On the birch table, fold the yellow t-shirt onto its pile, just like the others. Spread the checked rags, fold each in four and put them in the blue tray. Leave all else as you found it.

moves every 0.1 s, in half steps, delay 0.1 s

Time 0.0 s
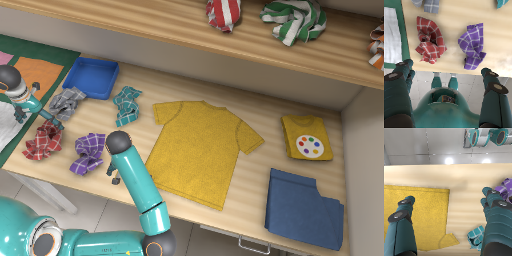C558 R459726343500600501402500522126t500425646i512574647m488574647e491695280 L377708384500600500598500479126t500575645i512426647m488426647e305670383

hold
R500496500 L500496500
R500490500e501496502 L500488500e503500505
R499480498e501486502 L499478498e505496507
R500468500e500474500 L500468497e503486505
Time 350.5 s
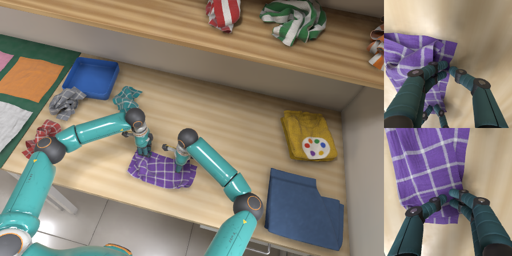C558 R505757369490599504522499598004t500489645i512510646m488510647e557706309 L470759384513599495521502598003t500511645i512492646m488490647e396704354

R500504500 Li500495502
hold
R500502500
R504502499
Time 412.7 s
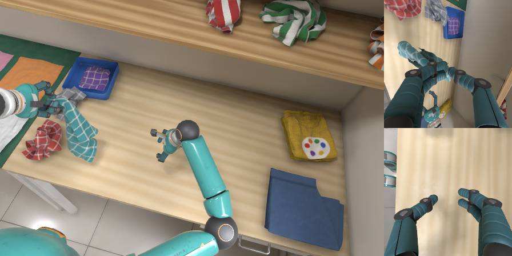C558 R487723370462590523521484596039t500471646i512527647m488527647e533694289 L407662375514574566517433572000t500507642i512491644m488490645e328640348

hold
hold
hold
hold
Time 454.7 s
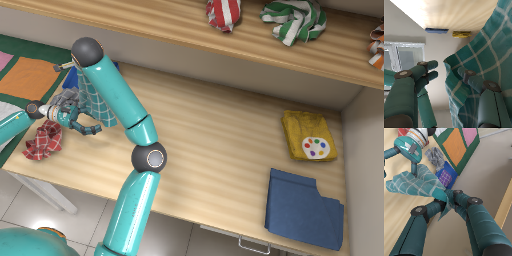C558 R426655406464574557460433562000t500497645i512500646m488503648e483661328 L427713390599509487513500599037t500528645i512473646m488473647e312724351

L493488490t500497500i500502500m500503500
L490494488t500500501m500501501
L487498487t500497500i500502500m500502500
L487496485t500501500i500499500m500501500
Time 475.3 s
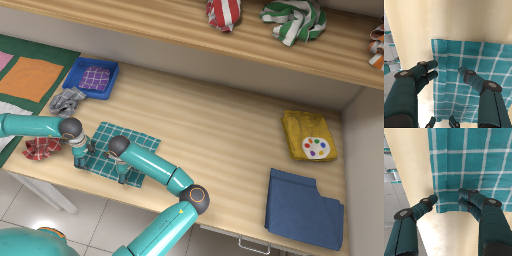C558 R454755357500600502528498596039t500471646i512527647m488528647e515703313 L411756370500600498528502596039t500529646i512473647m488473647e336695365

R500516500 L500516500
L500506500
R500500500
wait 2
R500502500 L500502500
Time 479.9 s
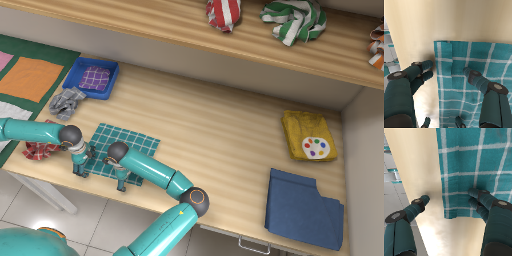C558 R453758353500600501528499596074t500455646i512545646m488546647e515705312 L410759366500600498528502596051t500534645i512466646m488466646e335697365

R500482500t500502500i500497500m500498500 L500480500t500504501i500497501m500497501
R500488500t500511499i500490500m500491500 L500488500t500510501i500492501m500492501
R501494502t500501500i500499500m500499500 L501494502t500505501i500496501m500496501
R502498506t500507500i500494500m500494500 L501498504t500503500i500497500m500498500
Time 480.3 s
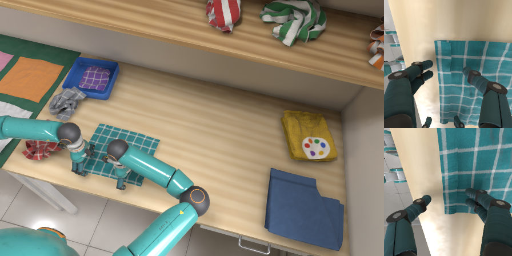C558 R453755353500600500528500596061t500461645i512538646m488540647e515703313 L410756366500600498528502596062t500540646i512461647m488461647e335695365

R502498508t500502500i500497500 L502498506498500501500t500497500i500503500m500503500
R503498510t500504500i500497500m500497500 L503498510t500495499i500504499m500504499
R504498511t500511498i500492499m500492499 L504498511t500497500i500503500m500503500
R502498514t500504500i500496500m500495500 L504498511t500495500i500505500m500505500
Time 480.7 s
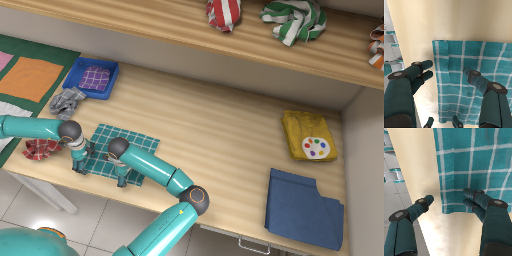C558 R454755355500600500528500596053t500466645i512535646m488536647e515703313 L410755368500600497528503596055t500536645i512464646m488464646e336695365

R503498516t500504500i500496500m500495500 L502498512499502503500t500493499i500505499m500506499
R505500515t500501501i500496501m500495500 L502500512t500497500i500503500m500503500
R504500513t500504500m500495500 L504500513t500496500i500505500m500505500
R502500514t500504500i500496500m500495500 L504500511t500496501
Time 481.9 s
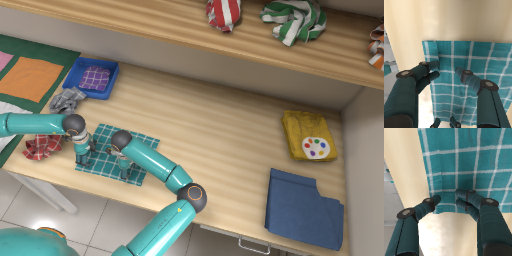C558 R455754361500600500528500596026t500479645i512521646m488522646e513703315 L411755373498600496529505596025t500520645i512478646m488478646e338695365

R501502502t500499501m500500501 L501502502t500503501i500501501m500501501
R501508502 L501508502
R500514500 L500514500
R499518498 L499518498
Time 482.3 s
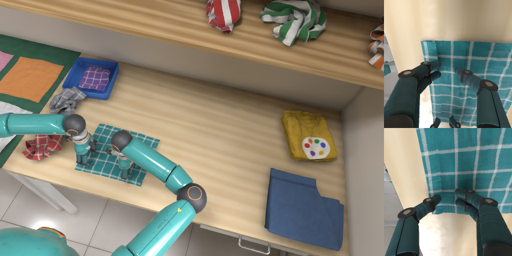C558 R455756361500600500528500596027t500478646i512521646m488522647e513703315 L412757373498600496529505596026t500522645i512479647m488479647e338696365

R499520498 L500520500
R500514500 L500514500
R501504502501502502500
hold
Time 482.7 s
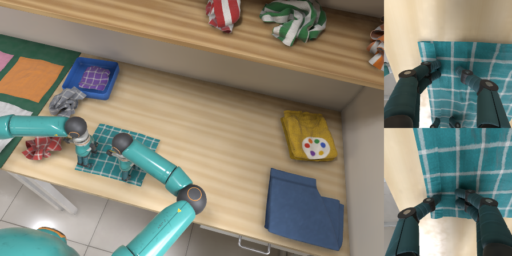C558 R455758361500600500529500596027t500478646i512521646m488522647e513705314 L412759373498600496529505596027t500522646i512479647m488479647e338697365

R500500500500500500500
hold
R500502500 L500502500
R500504500 L500504500
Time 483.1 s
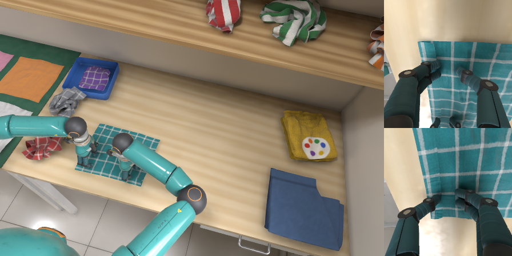C558 R455759361500600500529500596027t500478646i512521646m488522647e513705314 L411759373498600496529505596027t500522646i512479647m488479647e338697365

R499506498 L500506500
R500506500
R500506500 L499506498m500500499
hold
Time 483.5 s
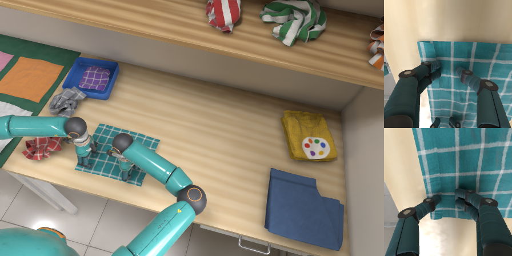C558 R455759361500600501529500596026t500478646i512521646m488522647e513705314 L412760373498600496529504596026t500522645i512479647m488479647e338698365

hold
hold
L500504500
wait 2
Rm500499500 L499504498500500500500
L499506498502500499500
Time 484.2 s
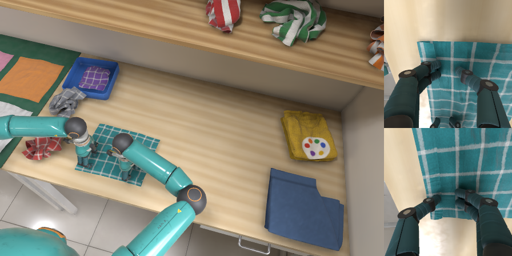C558 R455759361500600500529500596026t500478646i512521646m488521647e513705314 L412760373499600497529504596026t500522645i512479647m488479646e338698365

L499506498502500499500
hold
Rt500499500
Lm500499501
R499506498t500496500i500503501m500503500 Lt500504501i500497500m500496501
R499506496 L499506496i500496500
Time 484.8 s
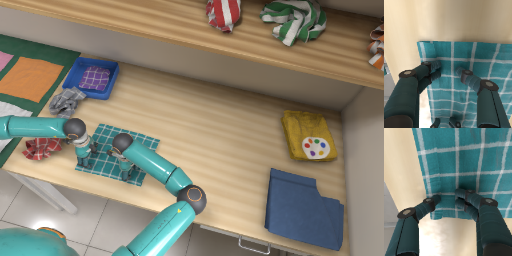C558 R455759361500600501529500596027t500477645i512521646m488521647e513705314 L411760373499600498529502596026t500522645i512479647m488479646e338698365

R498506492t500493500i500505500m500507500 L498506494t500507500i500493499m500493500
R498506492t500493500i500505500 L498506494t500507500i500495499m500493500
R498506492t500491500i500507500m500509500 L498504494t500509500i500495500m500491500
R500506494i500507500m500508500 L498504494t500509501
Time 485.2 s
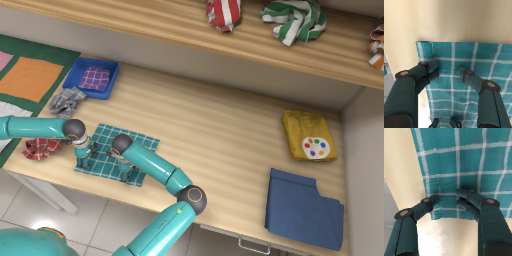C558 R455759360500600501529499596035t500473645i512525646m488525646e513705314 L411760372499600498529502596035t500526645i512474646m488474646e337698365

R500506494t500491501i500509500m500510500 L498504494t500511501i500496501m500491501
R499506492t500491501i500509500m500509500 L498506494i500497500
R499506492t500489501i500511500m500510500 L499506496t500511500i500495500m500491500
R500508494t500490501m500508501 L499504496t500510500i500495500
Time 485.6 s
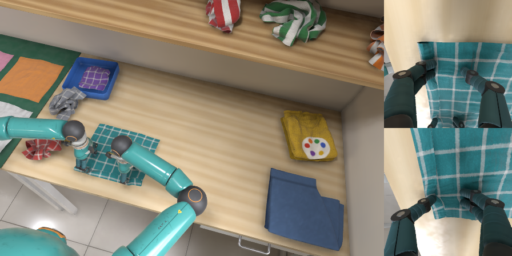C558 R454759359500600501529499596049t500467645i512533646m488534646e514706313 L411760370499600498529502596048t500533645i512470647m488467647e337698365

R500508494t500488500i500510500m500509500 L496506495t500512500i500492500m500490500
R499506492m500508501 L496504495i500494500
R499506492t500490500i500508501m500510501 L497504497t500510500i500495500m500493500
R500508494t500496500i500503501m500504501 L497504497m500501500
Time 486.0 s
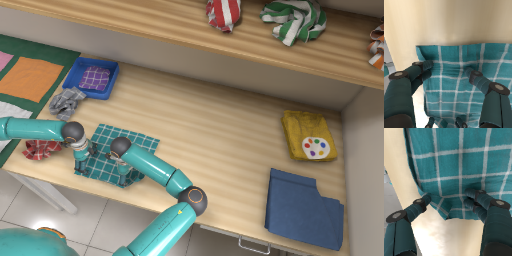C558 R454759358500600501529499596068t500456645i512541646m488540646e514706313 L411760369499600498529502596065t500542645i512463647m488458646e336698365

R501508496t500508500i500495500m500495500 Lt500499501i500503500
Rt500519498i500486499m500487499 Lt500492500i500506499m500504500
Rt500528495i500478497m500479497 Lt500486499i500509499m500507500
Rt500525494i500479497m500479497 Lt500486499i500508499m500508500
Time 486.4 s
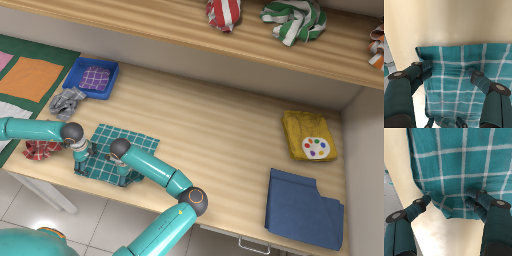C558 R454759357500600502529499596053t500466644i512536646m488535645e514706313 L410760369499600498529502596061t500541645i512466646m488461646e336698365

Rt500514497m500485498 Li500506500
Rt500506500i500492500m500491500 Lt500494500i500505500m500506500
Rt500500502i500496501m500496501 L500504500i500504500
Rt500498503i500498502m500499502 Lt500499500
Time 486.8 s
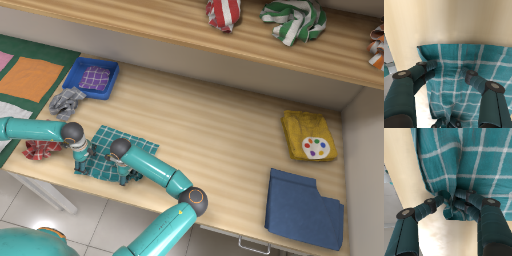C558 R454760357500600501529499596017t500484641i512519644m488518643e514706313 L410760369499600498529503596042t500530644i512473646m488468646e336698365

Rt500497503i500500502
Rt500497502 Lt500500501
Rm500501501 Li500500501
Rt500498501 Lm500501500
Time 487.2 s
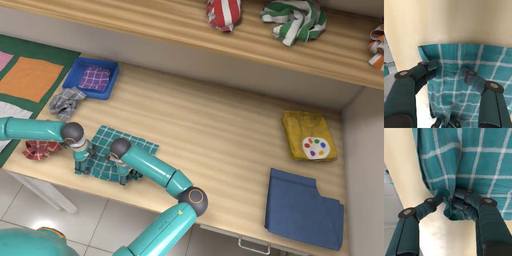C558 R454759357500600501529499596019t500482643i512519645m488517645e514706313 L410760368499600498529502596040t500529645i512475646m488470646e336698365

Rt500497502i500501501
R500500500m500502501 L498502501m500501500
R500496500 L498498501
R500490500m500501501 L500492500
R500486500t500499500 L500488500
R500482500t500494501i500506501m500506501 L500486500t500504500i500496500m500497500
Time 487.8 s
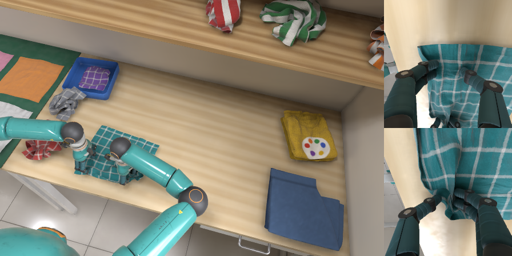C558 R454758357500600500529500596023t500479645i512520646m488519646e514705313 L410759369499600498529503596040t500529645i512475647m488470646e336697365

R500482500t500495500i500505500m500505500 L500484500i500494500
R501480502t500487500i500514500m500514500 L500482500t500509500i500488500m500492500
R500480500t500496500i500504500m500505500 L500482500t500505500i500493500m500496500
R500480500t500491500i500510500m500511500 L500482500t500505500i500494500m500495500
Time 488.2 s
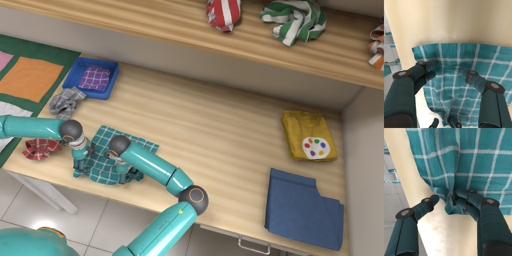C558 R454754357500600500529500596041t500470646i512528647m488528647e514703313 L410755368499600497529503596052t500535645i512467647m488466646e336695365

R500482500t500496500i500504500m500505500 L500482500t500501500i500498500m500499500
R503480501t500494500i500507500m500507500 L503482501
R504480501501500502500t500498500i500503500m500502500 L505480503499498498500t500499500i500501500
R505480503501498504500m500501500 L508480504499498496500t500494500i500505500m500504500
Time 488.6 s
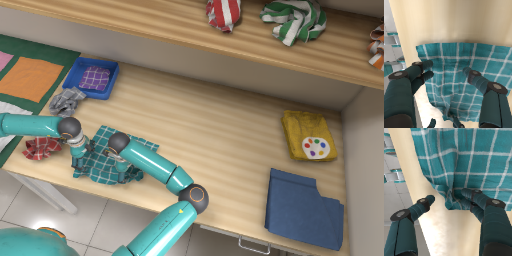C558 R454749357499600500529500596053t500464646i512535647m488535647e515701313 L411751369499600497529503596057t500538645i512464647m488464646e336693365

R508482504501498504500t500502500i500498500m500499500 L508480506498498494500t500495500m500505500
R508482504501498504500t500505499i500496499m500496499 L510480505500498494500t500496500i500504500
R509482503500498506500t500503500i500496500m500497500 L511480507500498494500t500494499i500505499m500505499
R510482505500498506500t500505499i500496499m500496499 L513482508498498492500t500499500i500501500m500501500
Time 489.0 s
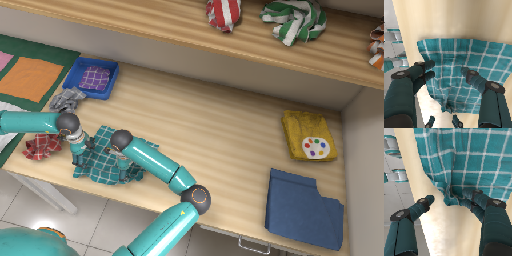C558 R455746358497600501527500596051t500466645i512534647m488534646e516700312 L412747370503600497527502596048t500533645i512468647m488467646e336692365

R512484505502498506500t500501500i500499500m500500501 L516482510497496490500t500496500i500505500m500504500
R512486505502496508500t500503500i500498500m500498500 L516482510499496490500t500496501m500504501
R512486505501496508500t500508498i500494499m500493499 L514484510499496492500t500494500i500510500m500509500
R513488506501496508500t500502500i500497500m500496500 L514486510499496492500i500505500m500504500
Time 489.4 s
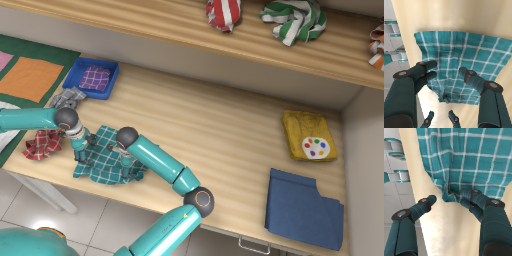C558 R458742359491600502525500597044t500470645i512530646m488531646e519698309 L416743372510599496525502597038t500527646i512473646m488472646e336691365

R513490506502498508500t500505499i500496499m500496499 L515486508499496490500t500495500i500505500m500505500
R512492505502498506500t500498501i500501501m500501501 L515486508499498490500t500495500i500505500m500505500
R509492503500498506500t500500501i500500501m500499500 L513488506499498492500t500495500
R508492504500498506500t500506499i500495499m500494499 L511492507498498494500t500495500i500505500m500505500
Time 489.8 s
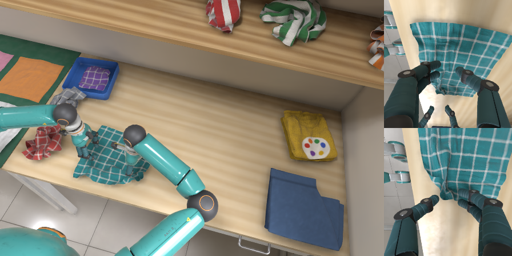C558 R460739360486599503523501597037t500474645i512527646m488527646e521698307 L419740374517598495523501597025t500521645i512480647m488479646e336691365

R507494502501498504500t500501500i500497500m500497500 L508494506499498496500t500495500i500504500m500505500
Rt500506498i500495499m500495499 L505496503m500505500
Rt500498501i500501501m500501501 Lt500495499i500504499m500504499
Ri500501501 Lt500499500i500501500m500501500
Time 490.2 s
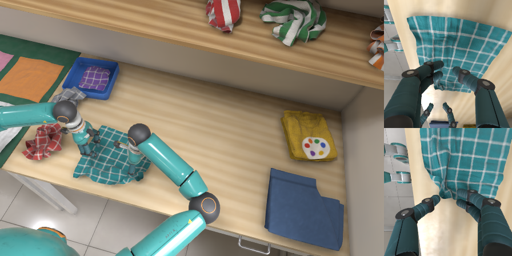C558 R461738360483599503522501598029t500478644i512523646m488523646e522698306 L421738374519598495522501598015t500516645i512485646m488484646e336691365

Ri500501501 Lm500501500
R501502502 L503502501499500498500m500499500
R501504502496496501500t500504499i500496499m500496499 L514504504498504494500t500497499i500502499m500502499
R501506502494490500500t500504500i500495500m500495500 L526508509496510489500t500501500i500499500m500499500
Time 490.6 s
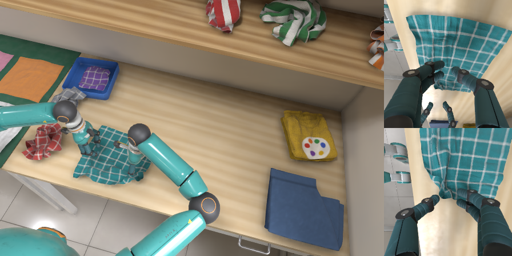C558 R462739360483598502521502598031t500476645i512524647m488524646e522698306 L422739375521598494523501597012t500515645i512486646m488485646e336692365

R501508502494488500500t500504500i500495500 L535512512496514487500t500496498i500503499m500503499
R501510502492488501500t500503501i500496501m500496501 L540514512493514485500t500499501i500502501m500503501
R503514501492486501500t500504500i500495500m500496500 L542516512493516483500t500496499i500503499m500503499
R501516504492486501500t500504500i500495500m500495500 L544518513495516483500t500502501i500499501m500499501
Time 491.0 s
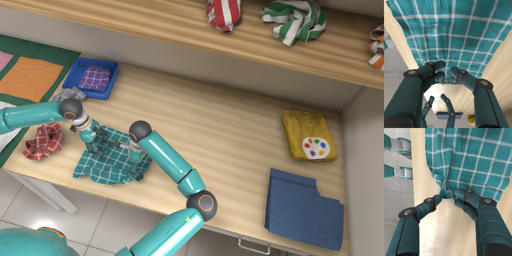C558 R462741360483598494511508599021t500481645i512518647m488518647e520699308 L431741377530594487534502594007t500512645i512488646m488488646e341696366

R501518502492486501500t500505500i500494500m500494500 L544522513495514483500t500499500i500502500m500501500
R501520502494488500500t500504500i500495500m500495500 L544524511495514485500t500493497i500506498m500506498
R501524502494492500500t500504500i500495500m500495500 L541524510496512487500t500498500i500503500m500503500
R499524503496494499500i500499500m500499500 L538526507497508490500t500496499i500504499m500504499
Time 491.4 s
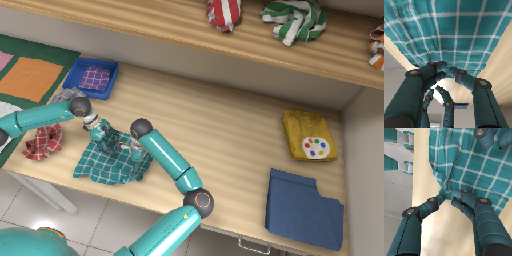C558 R462745361483598487502513599010t500486645i512512647m488512647e518701311 L440746380539590479543502590000t500508643i512492645m488491645e348702365

R498524501t500506498i500494498m500494498 L533526504498506492500t500504502i500498501m500497501
R498526501t500501500i500499500m500499500 L528526503t500499500i500501500m500501500
R497528499t500505498i500494498m500495498 L524526503t500503501i500499501m500498501
R496526501t500498501i500501501m500501501 L521526502t500499500i500501500m500501500
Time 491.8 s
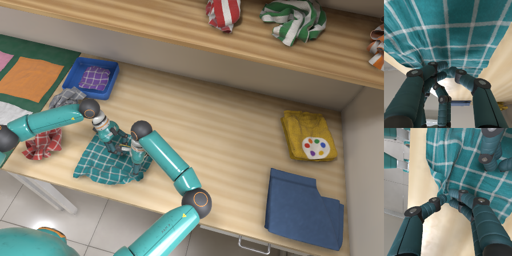C558 R462751361484598486501514599003t500489644i512509646m488509646e517704311 L447752380541588477546502589001t500510644i512491646m488491646e354705364

R496524501t500502499i500498499m500498499 L517526501t500494497i500505498m500504498
R496524499t500498501i500501501m500502501e498504501 L513524500t500491496i500507497m500507497
R496522499t500503499i500498499m500498499 L508522499t500493497i500505498m500505498
R496514501t500506498i500495498m500495498 L506516498t500505503i500496502m500497502
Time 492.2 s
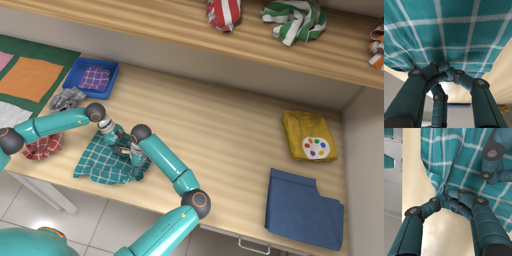C558 R461756361484598486501514599002t500490644i512508646m488509646e516705311 L450756380541588477546501589000t500505642i512495644m488494644e357707363

R498508501t500507497i500494498 Li500495502
hold
Rt500501500i500498500m500499500 L500500500m500498501
Rt500500501i500499500
Rt500498501i500501500m500501501
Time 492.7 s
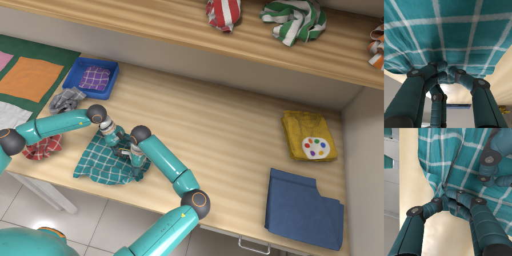C558 R461757361484598486501514599000t500494644i512504645m488505645e516706311 L450758380541588477546501589002t500510645i512491646m488491646e357708363

Ri500501501 L502502499t500501500
Rt500498501i500501501m500501501 L502504499
Ri500501501m500501501 L502504499
Rt500498501i500501500m500501501 L502504499
hold
L502506499
Li500499501
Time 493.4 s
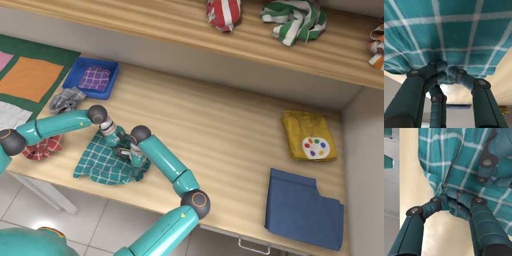C558 R460757361484598487501514599000t500491645i512506646m488507646e516706311 L451758380541588477546501589003t500511645i512491646m488491646e358708363

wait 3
Li500498502
R500502500 L502506499
hold
R500504500 L502508499
Li500497502
L500508500
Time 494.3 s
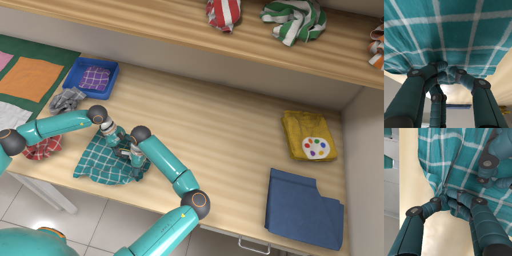C558 R460757361484598487501514599000t500491645i512506646m488507646e516706311 L451758380541588477546501589003t500511645i512492646m488491646e358708363

R501502502
R499502498 Li500496502
R498502488
R496502482
R495502478
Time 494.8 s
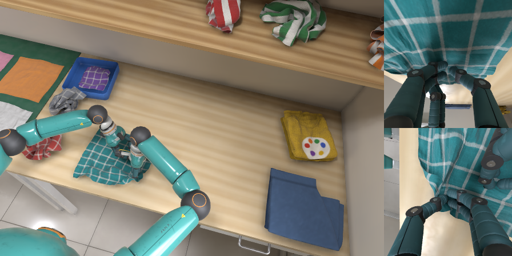C558 R460758359484598487501514599000t500491645i512506646m488507646e517707310 L451758380541588477546501589003t500511645i512492646m488491646e358708363

R495502478
R497502478 Li500495502
R497502478t500499501i500503501m500502500
R497502478
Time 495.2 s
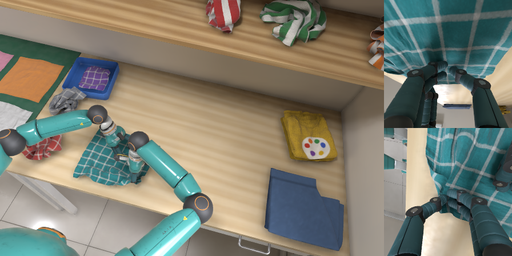C558 R459758355484598487501514599000t500491645i512506646m488507646e519707307 L451758380541588477546501589003t500511645i512491646m488491646e358708363

R501500502 Li500495503
hold
hold
hold
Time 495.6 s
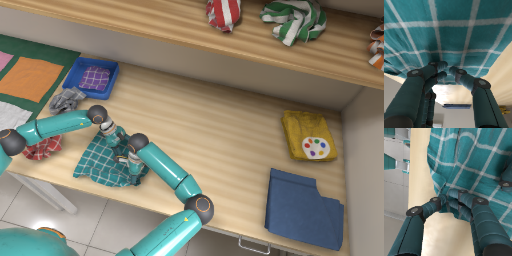C558 R459758354484598486501514599002t500490646i512509647m488509646e519707308 L451758380541588478546501589003t500511645i512491646m488491646e358708363

hold
Rt500498500i500503500m500503500 Li500494502
R501502502t500496500i500504500m500504500
hold
R500502500t500498500 Li500494503
Rm500502501
R499504492m500502501
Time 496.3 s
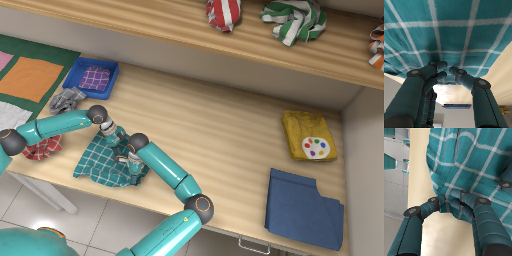C558 R459758354484598487501514599008t500487646i512512647m488511646e519707308 L451758380541588478546501589003t500511645i512491646m488491646e358708363

R497504484m500503501
R495504478 Li500493503
R496502476
R496502476m500502502
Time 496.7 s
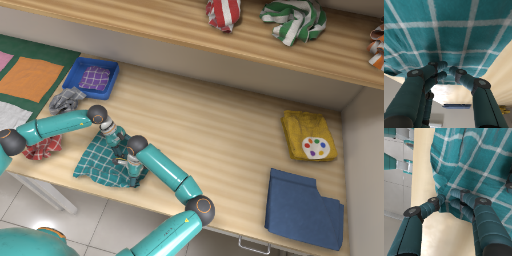C558 R458758351484598487501513599009t500487646i512513647m488512646e520707306 L451758380541588478546501589003t500511645i512491646m488491646e358708363

R497500478
R497500478
R496502476
R496500476
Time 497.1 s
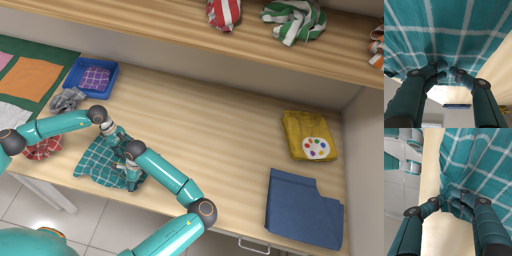C558 R457758346484598487501513599010t500486646i512513647m488514647e522707304 L451758380541588478546501589003t500511645i512491646m488491646e358708363

R496500476
R495500478
R495500478m500500499 Li500492503
R497500478m500499499
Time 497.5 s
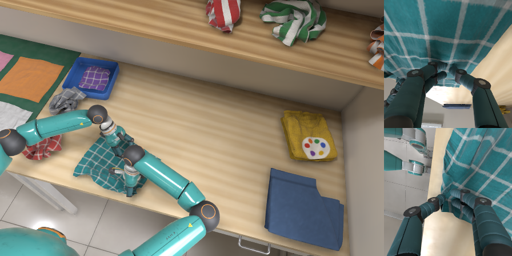C558 R456758341484598487501514599010t500486646i512513647m488514648e524707302 L451758380541588478546501589003t500511645i512491646m488491646e358708363

R497500478
R497500478m500499499 L499508498
R496500480
R498500486m500499500
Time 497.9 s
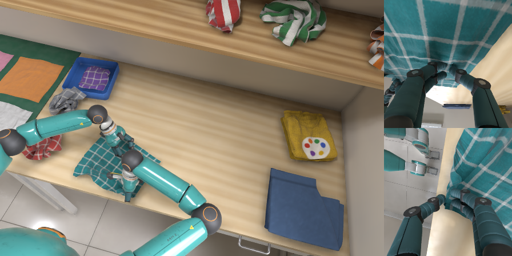C558 R456758336484598487501514599010t500486646i512513647m488513647e525707300 L451758380541588478546501589003t500511645i512491647m488491646e358708363

hold
hold
hold
R500496500 L499502498i500492503
R500488500t500499500 L499498498
